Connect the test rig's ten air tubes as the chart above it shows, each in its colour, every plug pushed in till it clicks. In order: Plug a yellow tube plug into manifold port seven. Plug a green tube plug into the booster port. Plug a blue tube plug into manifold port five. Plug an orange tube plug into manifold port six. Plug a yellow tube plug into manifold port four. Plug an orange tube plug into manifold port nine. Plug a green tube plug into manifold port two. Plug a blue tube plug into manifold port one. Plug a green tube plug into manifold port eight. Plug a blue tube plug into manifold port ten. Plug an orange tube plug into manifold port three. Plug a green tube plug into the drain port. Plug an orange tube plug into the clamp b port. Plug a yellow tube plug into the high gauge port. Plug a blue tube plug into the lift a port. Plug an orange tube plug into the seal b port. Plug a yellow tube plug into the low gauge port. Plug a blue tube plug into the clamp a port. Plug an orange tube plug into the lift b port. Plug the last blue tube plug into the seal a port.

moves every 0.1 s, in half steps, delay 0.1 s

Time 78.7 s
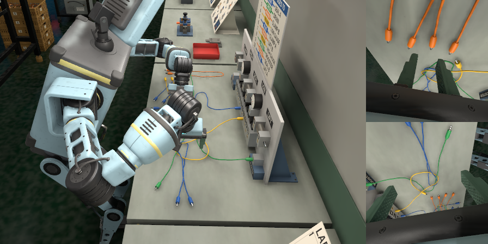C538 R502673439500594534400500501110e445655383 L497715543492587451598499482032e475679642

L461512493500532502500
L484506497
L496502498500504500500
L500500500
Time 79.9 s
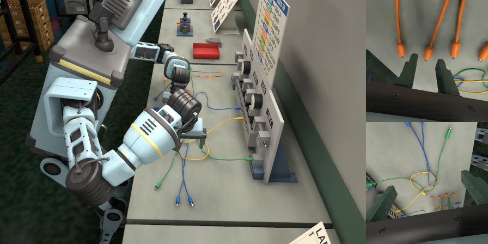C538 R502673439500594534400500501110e445655383 L490724538482587453594500465032e477685637

L500520500
L500512500500500500468
L500506500
hold
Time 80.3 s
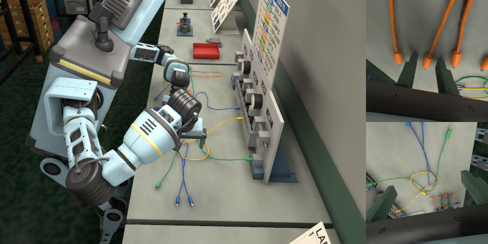C538 R502673440500594534400500501110e445655383 L490728538483587453594500465032e476687637

hold
hold
hold
hold
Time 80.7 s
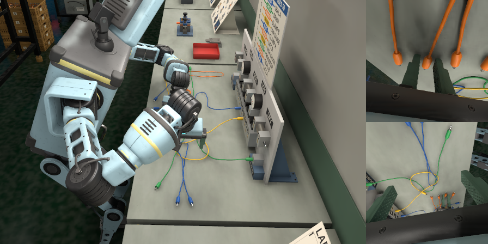C538 R502673439500594534400500501110e445655383 L490728538483587453594500465016e476687637

hold
L502492500500498500500
L504474502500496500500
L512458503500490500500
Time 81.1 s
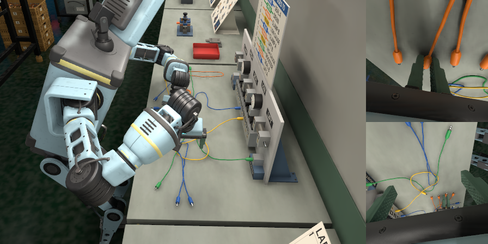C538 R502673439500594534400500501110e445655383 L491727538483587453594500466013e476687637

L524446504500478500500
L543446509500462500500
L565456515500442502500e499470516
L584466520500424502500
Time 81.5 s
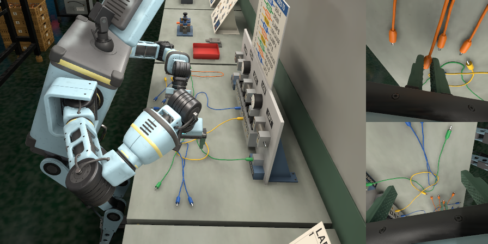C538 R502673439500594534400500501110e445655383 L498716540494587450599500488013e476682639

L600474525502412500500
L606480530502406500500
L607480532502404500500
L605480533502404498500
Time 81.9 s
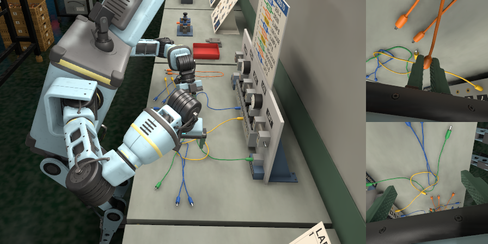C538 R502673440500594534400500501110e445655383 L519710546525587458585501552013e477678640

L603484533502406498500
L601488533500412500500e535490455
L598496529500426500500e535490451
L592504524502442498500e530496450
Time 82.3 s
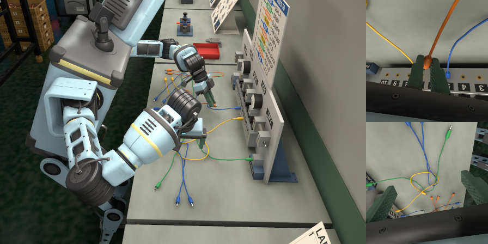C538 R502673439500594534400500501110e445655383 L541707553546587483533501594013e483677632

L583514516502458498500e525500452
L573518511502472500500e521500458
L557518508500482500500
L538514505500488500500
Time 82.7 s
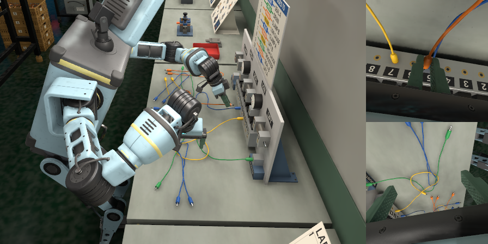C538 R502673439500594534400500501110e445655383 L559709557550587497505500600013e489676622

L520506503
L508502499
hold
hold
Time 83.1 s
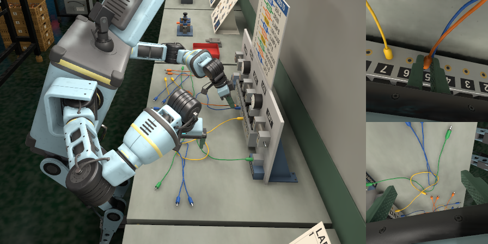C538 R502673440500594534400500501110e445655383 L563711557550587499501500600013e490676619

L500500500500498500500
hold
hold
hold
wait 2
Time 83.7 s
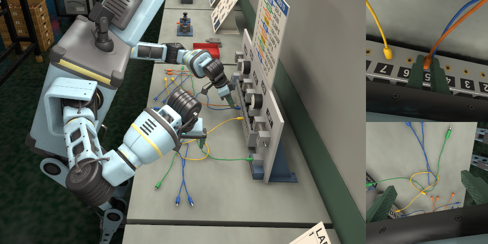C538 R502673440500594534400500501110e445655383 L563711557550587500500500600013e490676619

hold
hold
L501504492
L501510484500500498500
L502516478
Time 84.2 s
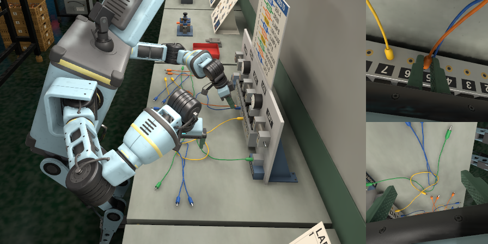C538 R502673440500594534400500501110e445655383 L563711556550587499500500600013e491677619

L504518474
L504516474
L505512480502500498500
L505508488
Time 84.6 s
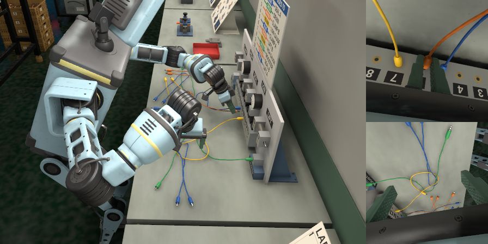C538 R502673439500594534400500501110e445655383 L564715551551586500500500600013e492678614

L508506493
L510502495
L512500497
L512500499
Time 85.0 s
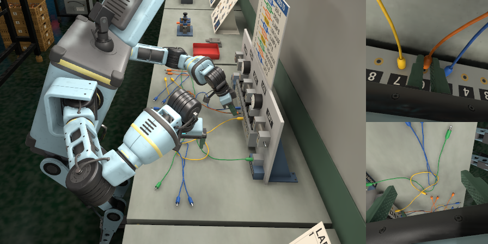C538 R502673440500594534400500501110e445655383 L566716550551586500500500600013e492679612

L514500501
L516500501
L520500499
L520500499
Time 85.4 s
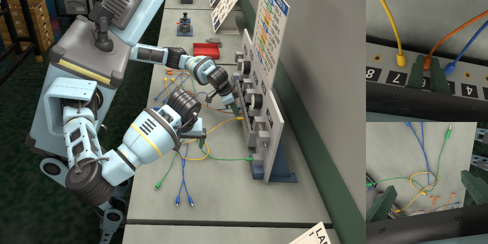C538 R502673440500594534400500501110e445655383 L568716550551586500500500600013e493678610

L520500501
L520500501
hold
L506500500
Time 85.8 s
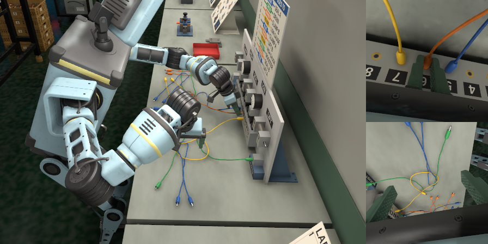C538 R502673440500594534400500501110e445655383 L569716550550587500500499600013e494678608

L498500500
L496500500
hold
hold
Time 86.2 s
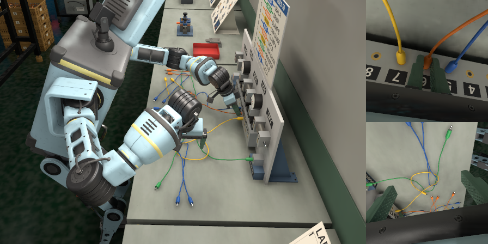C538 R502673439500594534400500501110e445655383 L569716550551586500500500600013e493678609

L498500500500500500516
hold
hold
hold
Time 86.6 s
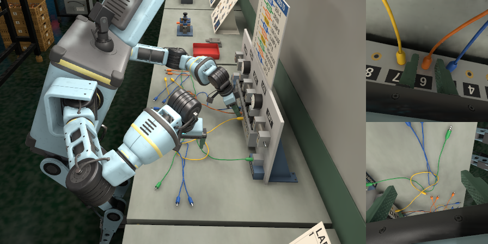C538 R502673439500594534400500501110e445655383 L569716550551586500500500600029e493679609

L494494500e500492506
L484484501500498500500e501488510
L467474512500490500500
L444466528500476502500
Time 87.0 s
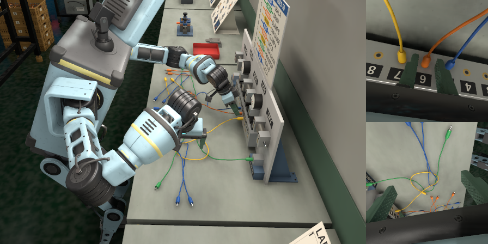C538 R502673439500594534400500501110e445655383 L567714550551586501499500600029e493677611

L425462547500462502500
L411468567500446502500
L406478581500436502500e481496545
L406486589500434502500e482470555
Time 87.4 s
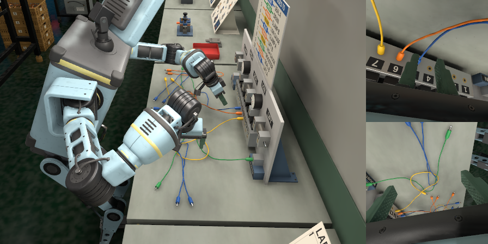C538 R502673439500594534400500501110e445655383 L549706561548586516467500594029e490677619

L413494596500434502500e480448564
L421502604502432502500e475440568
L426508610502432502503e467440569
L428512611500434502500e459438569
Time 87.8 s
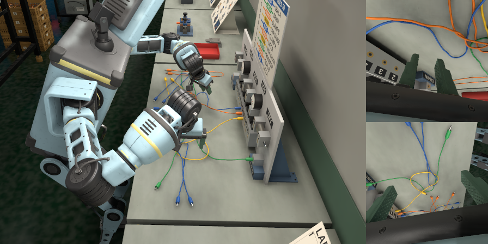C538 R502673439500594534400500501110e445655383 L531705582535586537426501567029e486668632

L428514613500436504500e451438568
L428512611500434502500e444440564
L428514609500434502500e440446558
L427514607500436502500e434470557
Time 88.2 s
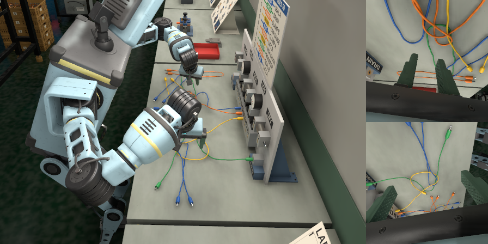C538 R502673440500594534400500501110e445655383 L516708606514586549403501525032e475655647

L429514607500436502500e424496560
L427518605500436502500e420512556
L433522597500440500500e421514548
L438526587500446500500
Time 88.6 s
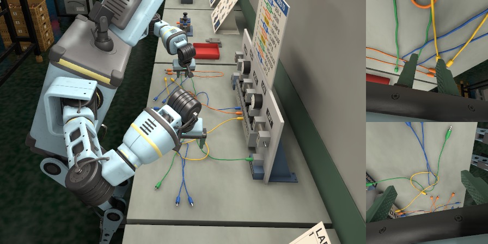C538 R502673440500594534400500501110e445655383 L500712630489587549403500478032e459652659

L453522570500456500500
L467520546500470502500
L484512525500484502500
L495506510
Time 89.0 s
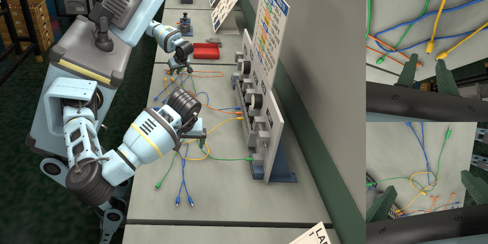C538 R502673440500594534400500501110e445655383 L491717643475587543413500451032e445655666

hold
hold
L496506500502498498497
L494516500
L490526503500498500495
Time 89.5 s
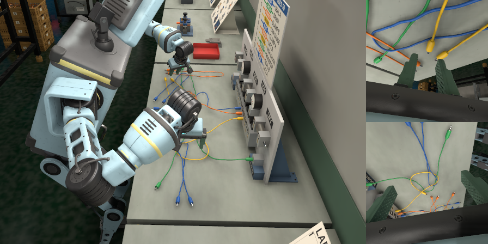C538 R502673439500594534400500501110e445655383 L490718644475587543414500449029e444656666

L490534503
L492534503500498500500
L496528500
L500520500
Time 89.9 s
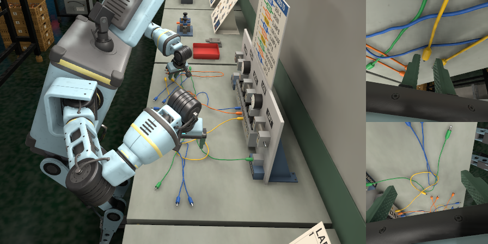C538 R502673440500594534400500501110e445655383 L488725644474586543414500448024e444658667

L502514500500500500493
L502506502
L504502502500500500483
hold
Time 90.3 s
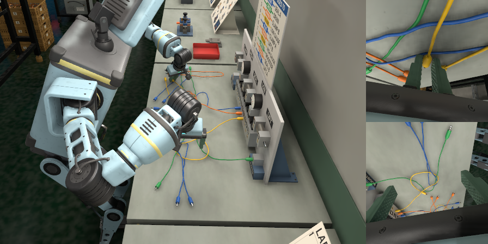C538 R502673439500594534400500501110e445655383 L488727644474586543415500448017e444658666

L502500500
L504484498498504500500
L510464493498508500500
L521450482500520500500
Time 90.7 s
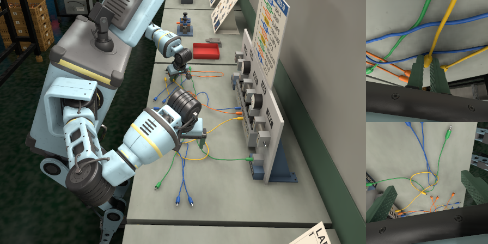C538 R502673440500594534400500501110e445655383 L489726644474587543414500449012e444658666

L534448468500532500500e529480488
L555456450500552500500e549478478
L572466435500568500500e560478472
L583476420500580500500
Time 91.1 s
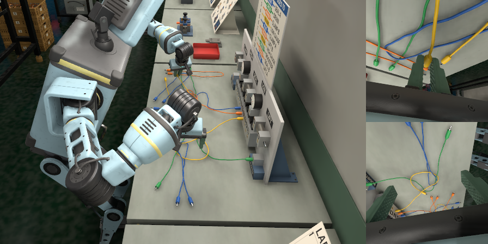C538 R502673440500594534400500501110e445655383 L497716637486587548404500472012e450654664

L590480411498586498500
L590484407498588498500
L589484405500590500500e550484464
L591484403498590500500e544482465
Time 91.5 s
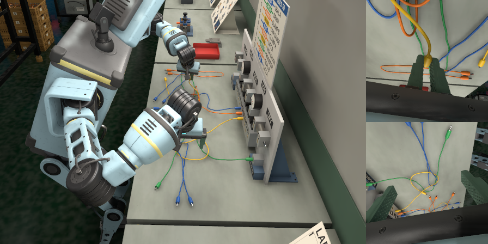C538 R502673439500594534400500501110e445655383 L515711619517587547406500534012e464651656

L591484403498590498500e536484467
L589488403498588498500
L588490410498582498500
L583500422498568498500
